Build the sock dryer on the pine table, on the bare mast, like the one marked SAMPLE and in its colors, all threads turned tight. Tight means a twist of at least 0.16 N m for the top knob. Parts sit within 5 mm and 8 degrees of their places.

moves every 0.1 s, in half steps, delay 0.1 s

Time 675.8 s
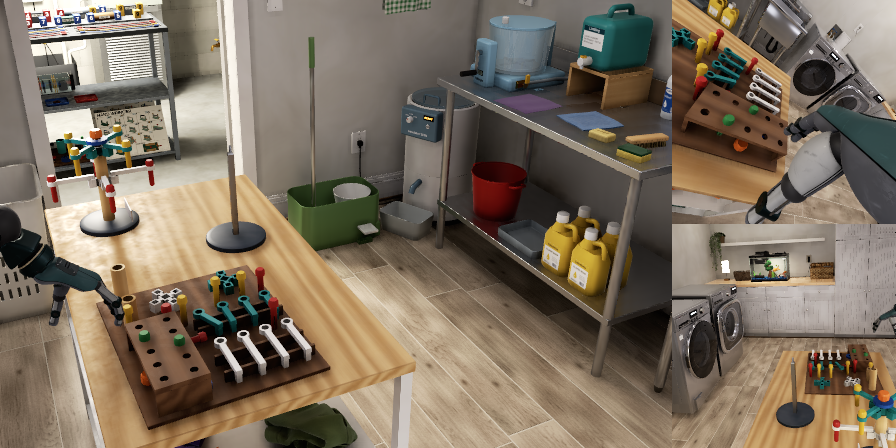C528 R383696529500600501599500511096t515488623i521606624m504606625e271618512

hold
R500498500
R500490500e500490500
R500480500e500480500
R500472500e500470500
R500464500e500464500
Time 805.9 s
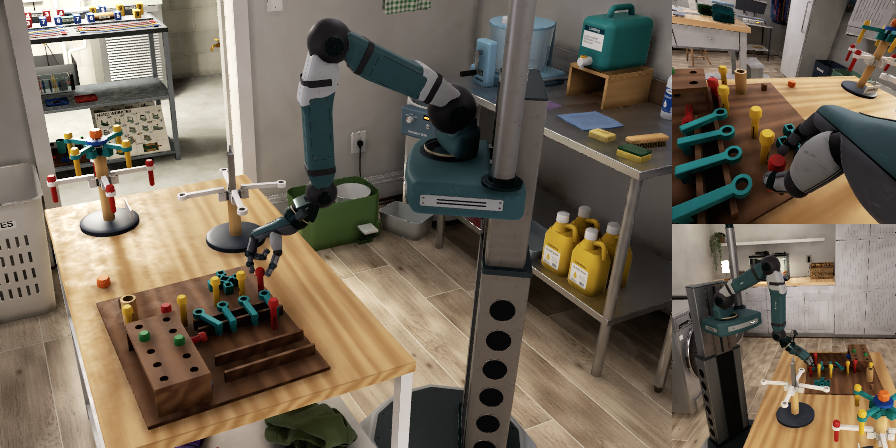C528 R455725622483587453406500535013t515527625i515567626m506544574e496593641

Rt500505500i501494500
Rt500502500
Rt500503499i500495499m500500499
Rt501508497i501492497m500500497
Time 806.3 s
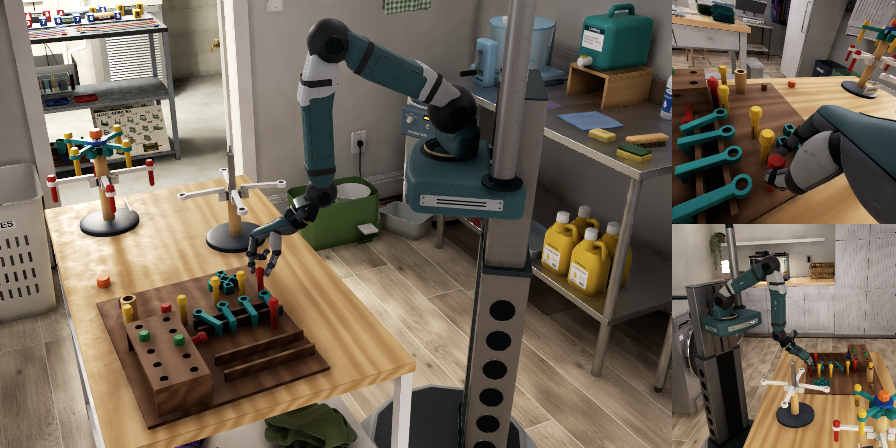C528 R455725622483587453406500535009t515529625i515564626m506544574e496593641

hold
Rt501510498i501491498m500500497
Rm500500497
Rm500500497
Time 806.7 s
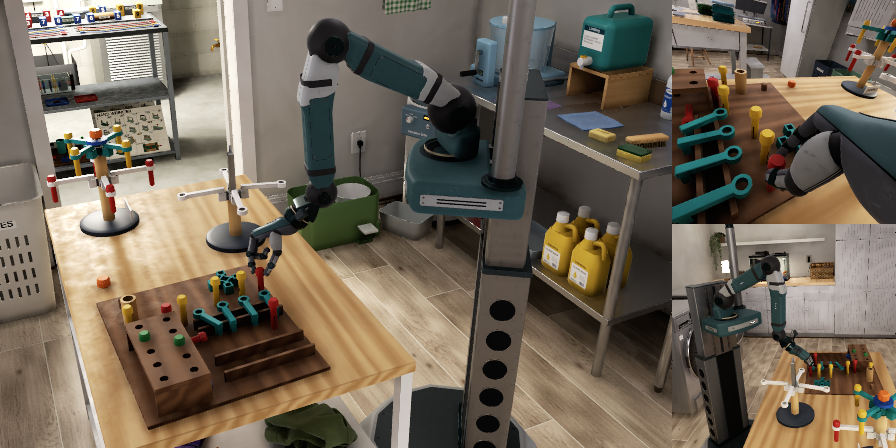C528 R455725622483587453406500535008t515530624i515563626m506544570e496593641

Rm500500497
hold
R500496502m500500497
R502480510500502500500
R502462526500506500500m500500497
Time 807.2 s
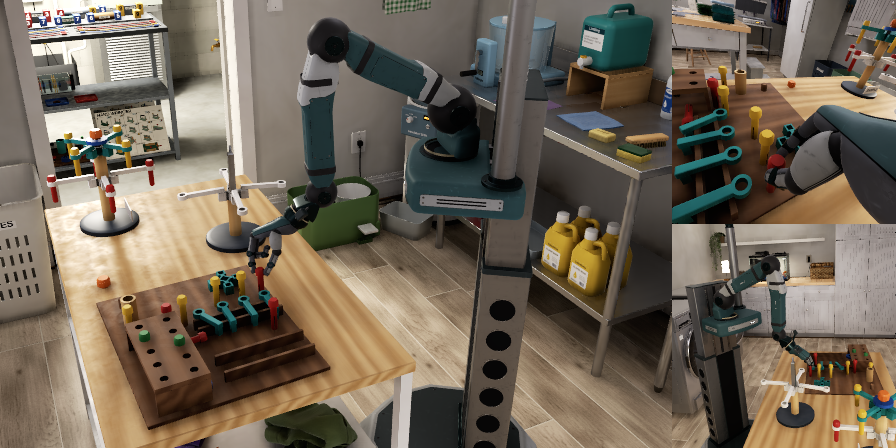C528 R455724623483587453406500535008t515530625i515563626m506544566e497592641

R505452558498514500500
R509450590500522500500
R510450610500526500500m500501498
R511448616500528500500
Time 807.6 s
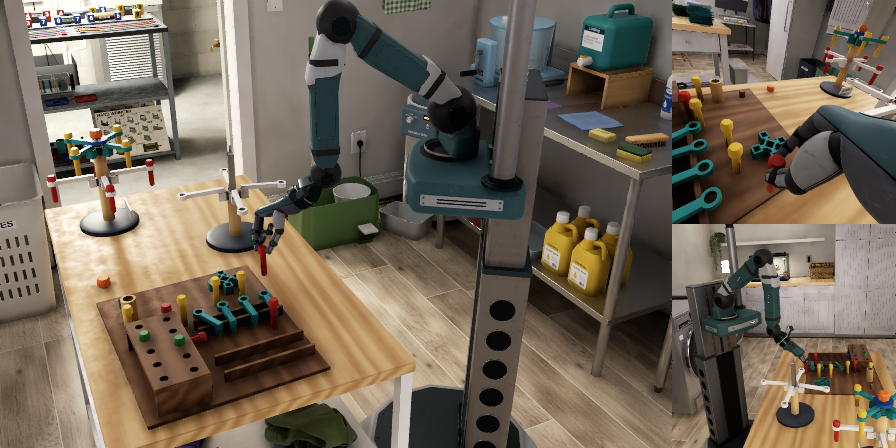C528 R456713639476587456412500548008t515530625i515563626m507544564e503582652

R511450616500530500500
R511450616500530500500
R509448618500530500500
R509448618502530500500
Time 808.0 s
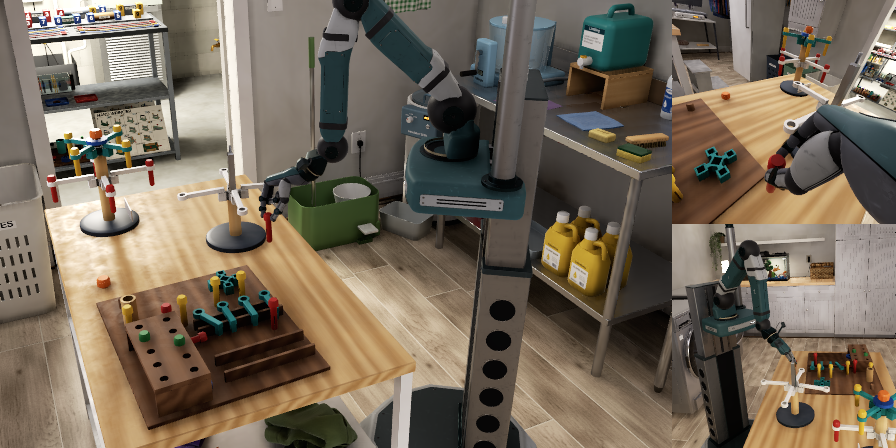C528 R458703663467586462425500566009t515530625i515563626m507545562e513572664

R511448620502530500500
R511450618500530500500
R511450618500530500500
R511452616502528500500
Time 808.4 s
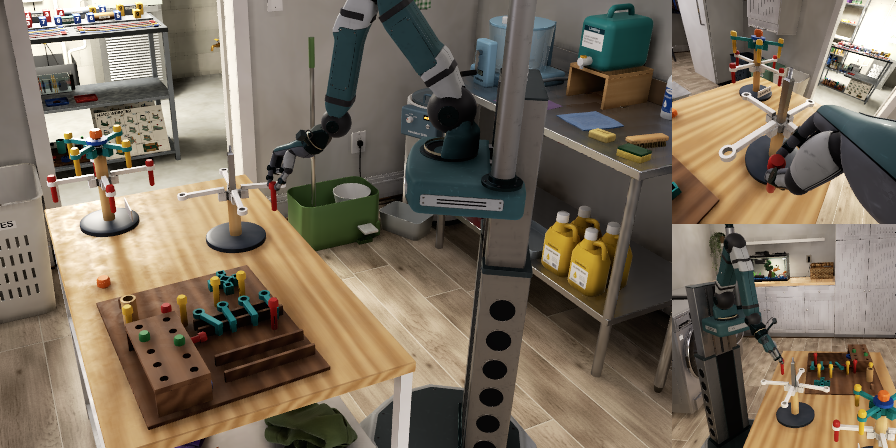C528 R460692686460586470440500580009t515530625i515563626m507545562e525564672

R510456612502526500500
R509464606500524498500
R508478588500520498500
R506494564502514500500
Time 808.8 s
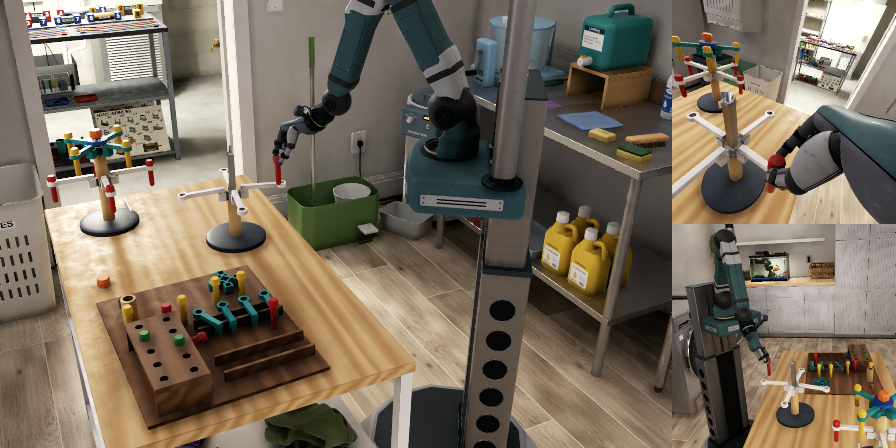C528 R462685707456587476454501589009t515530625i515563626m507545562e533561677

R504500536
R503500516
hold
hold
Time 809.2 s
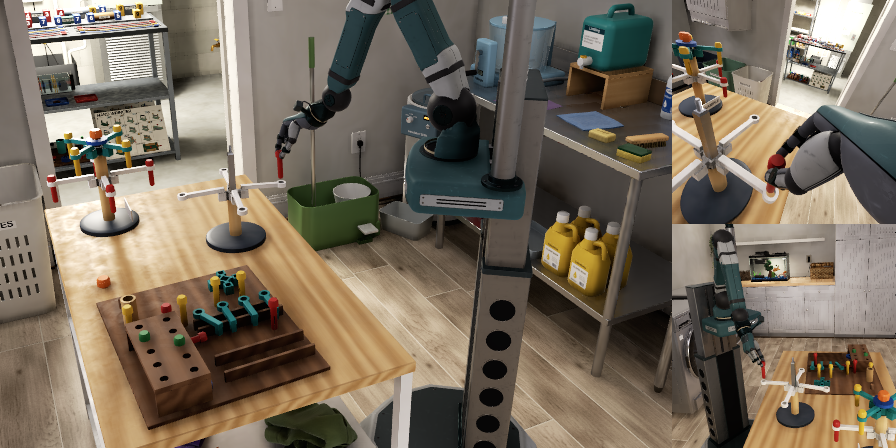C528 R462685711455587479457500590009t515530625i515563626m507545562e533561678

R502512502502500502500
R502524502
R502534502
R500538502
